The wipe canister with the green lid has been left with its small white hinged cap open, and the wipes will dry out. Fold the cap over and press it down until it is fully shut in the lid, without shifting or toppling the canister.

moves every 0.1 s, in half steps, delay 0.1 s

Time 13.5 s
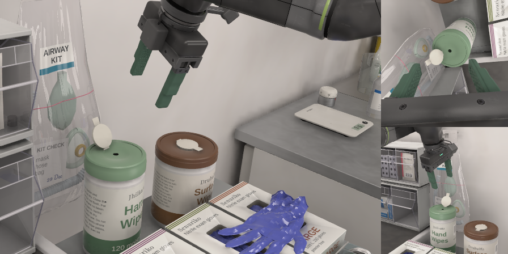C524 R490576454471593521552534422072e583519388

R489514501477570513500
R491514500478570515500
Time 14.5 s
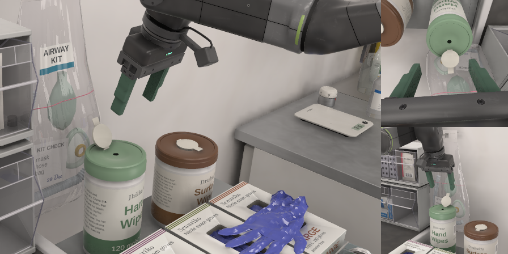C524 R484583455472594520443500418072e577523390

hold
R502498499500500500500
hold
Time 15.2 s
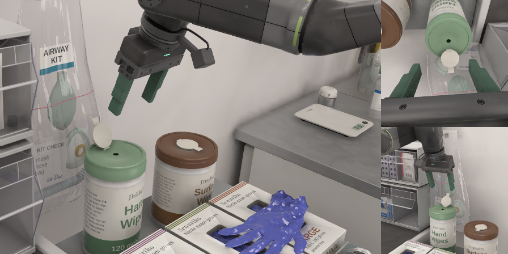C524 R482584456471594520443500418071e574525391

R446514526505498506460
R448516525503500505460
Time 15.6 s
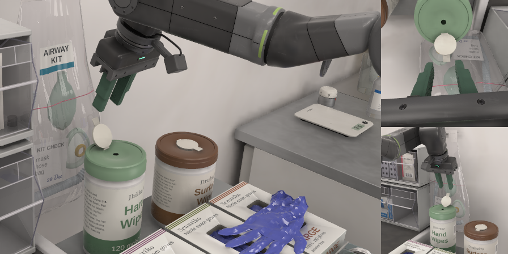C524 R471587462467592522443500418031e565533396

R472518516
R479522512
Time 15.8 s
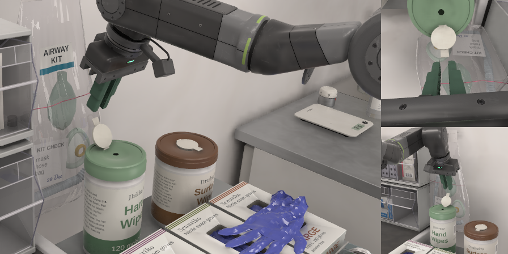C524 R468589463467592523444500417000e563535397

R486522509
R494520505
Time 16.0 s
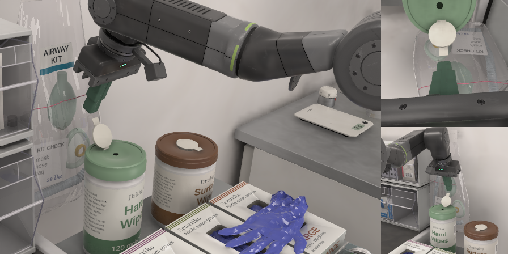C524 R464592465467592523444500417000e560539398

R498518501
R504512498
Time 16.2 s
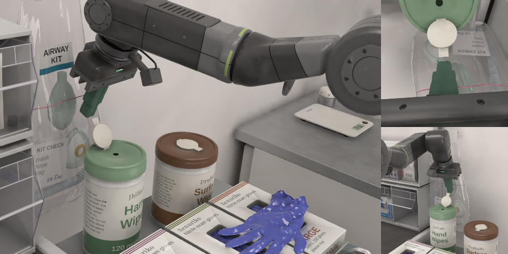C524 R464595466466591523444500417000e559540399

R508506494
R514496491
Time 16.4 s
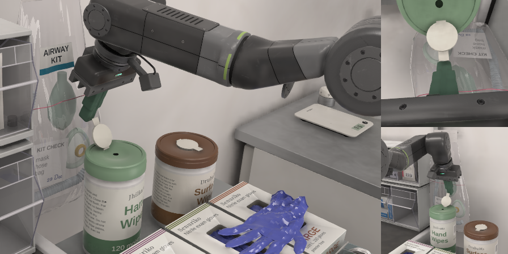C524 R464596466467591523444500417000e559540399

R520488486
R527486482499500498500
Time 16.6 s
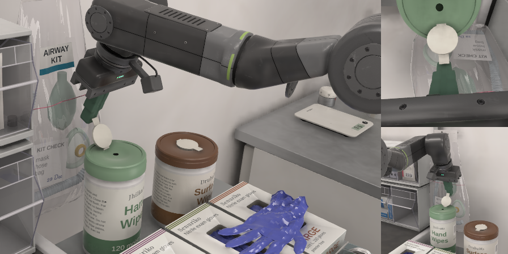C524 R465596465466591523444500417000e561537398

R532488478
R538494473498500496500
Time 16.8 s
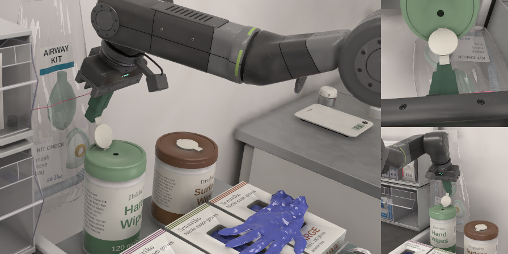C524 R467595464467592523444500417000e562536397

R545500469
R545510469498500496500
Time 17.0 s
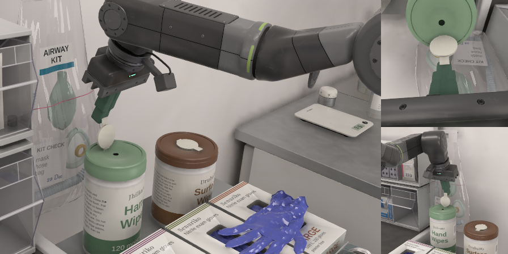C524 R472594460468592522444500417000e568531394

R542518473498500496500
R533528477496500495500
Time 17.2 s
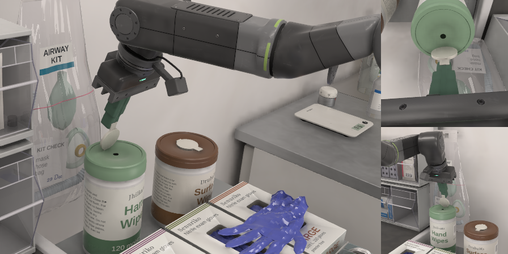C524 R476596457469593521444500417000e571528392

R525532483
R517532489498500496500
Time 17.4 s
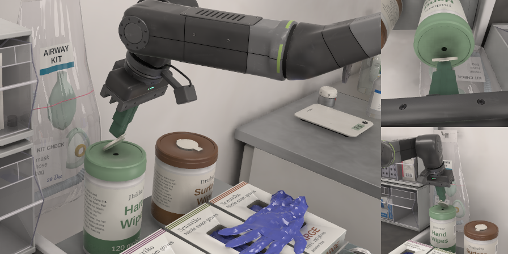C524 R479598455470593520444500417000e572527392

R511526495
R505522497499500498500
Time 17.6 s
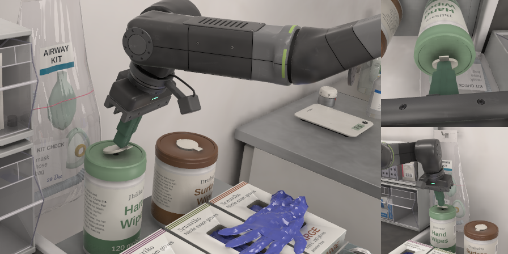C524 R481602454471594520444500417000e572526391

R504520498
R502516499
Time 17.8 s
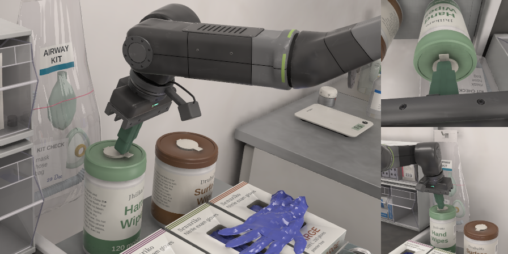C524 R481604454471594520444500417000e572527391

R500520500
R500520500
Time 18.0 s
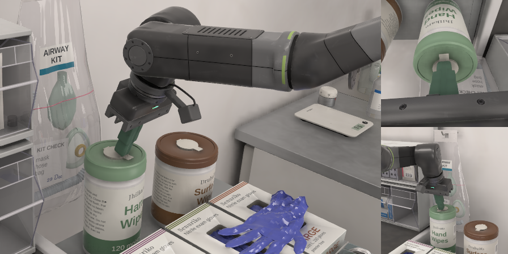C524 R481605454471594520444500417000e572527391

hold
R500522500
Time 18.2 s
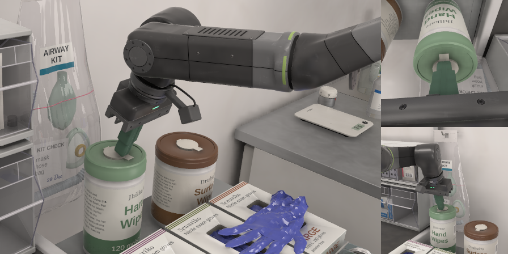C524 R481605454471594520444500417000e572527391

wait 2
R502500499
R507476497497500499540
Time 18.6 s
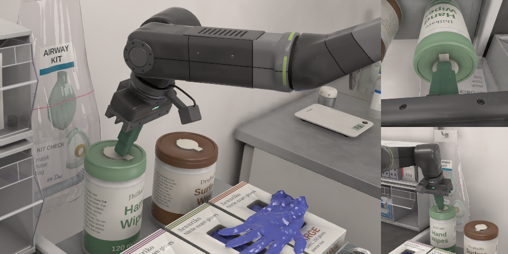C524 R481605454471594520444500417000e572527391

R514448491500500500540
R523428487500500500540
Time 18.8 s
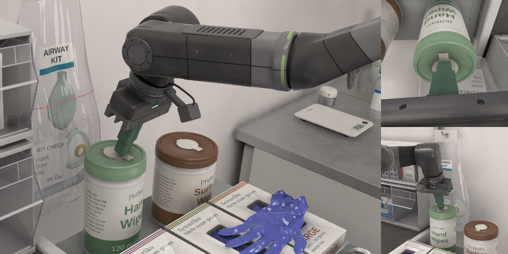C524 R481602454472594519444500417000e574525390

R536420478500500500540
R544420472500500500540
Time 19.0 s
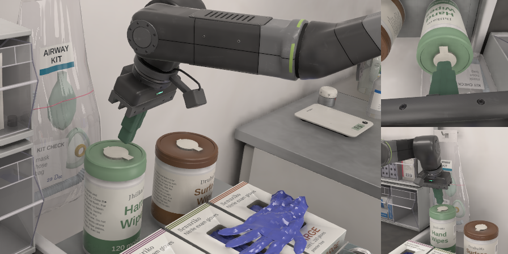C524 R484594452472594519444500417005e578522388

R550426467500500500540
R549440467500500500540
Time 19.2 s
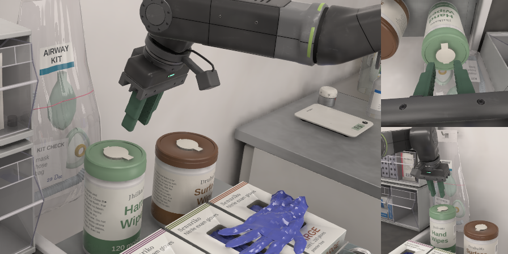C524 R489586449471594520444500417049e583518385

R539458475500500500540
R526472481500500500533
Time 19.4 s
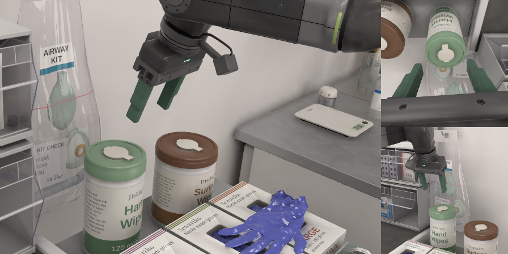C524 R494580446471594520444500417088e588516383

R513486489
hold
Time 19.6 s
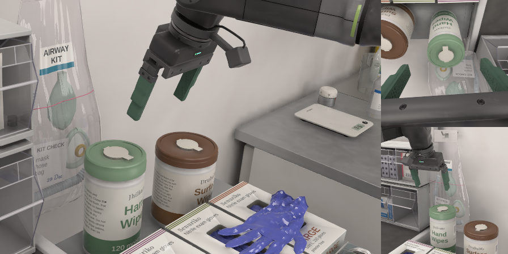C524 R496578444471594520444500417110e590515382

R503500501
hold
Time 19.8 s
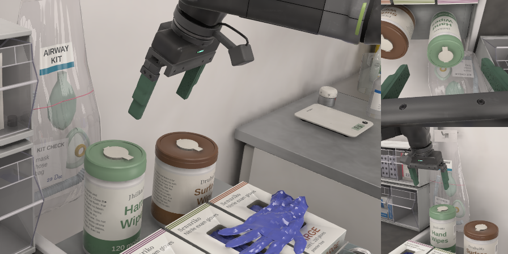C524 R496578444471594520444500417110e590515382

hold
hold
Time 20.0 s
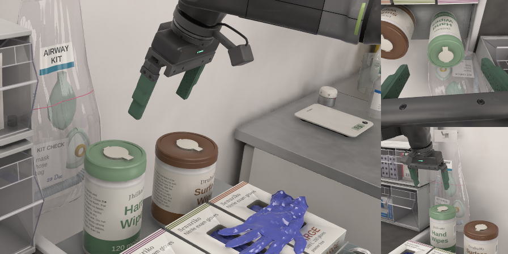C524 R496578444471594520444500417110e590515382

R504496498
hold
hold
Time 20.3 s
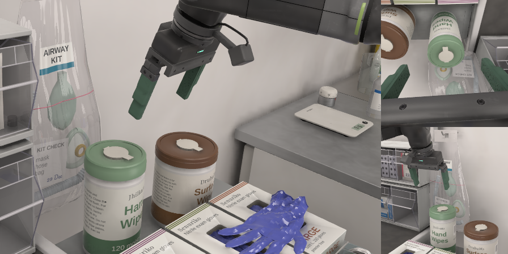C524 R496578444472594520444500417110e590515382

hold
hold
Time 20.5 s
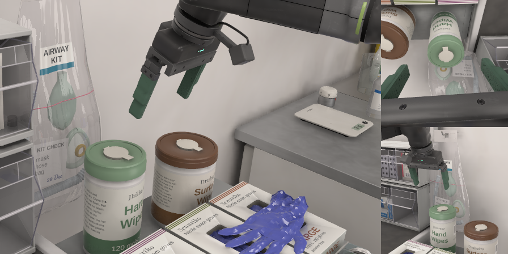C524 R496577444471594520444500417110e590515382

hold
hold
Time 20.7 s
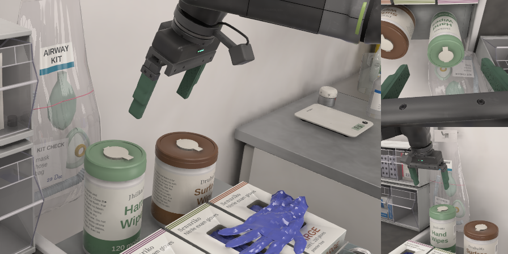C524 R496577444471594520444500417110e590515382

hold
hold
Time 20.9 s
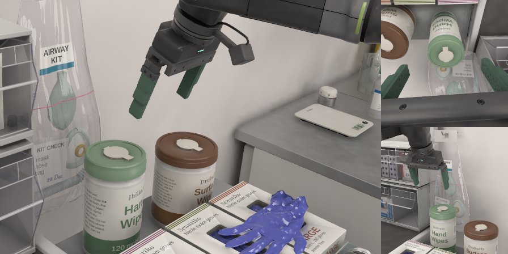C524 R496577444471594520444500417110e590515382

hold
hold
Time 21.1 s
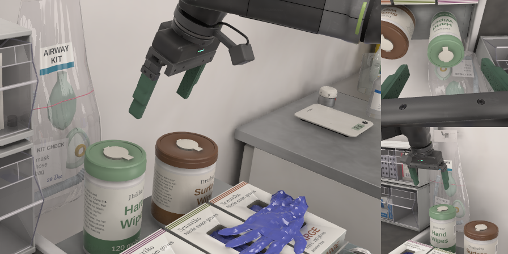C524 R496577444471594520444500417110e590515382

done
